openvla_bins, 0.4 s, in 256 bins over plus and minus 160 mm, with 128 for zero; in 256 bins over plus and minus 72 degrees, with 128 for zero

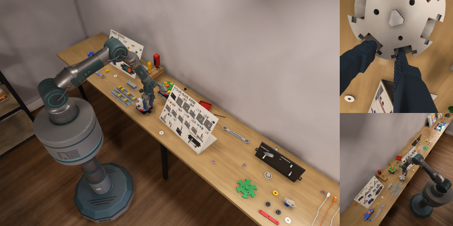R -148 -58 1818, 1 63 77, 70 -56 45, 35. Base. Camera 2235, -1 -64 -77

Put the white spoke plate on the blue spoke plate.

126 113 112 128 126 125 142 128 128 128
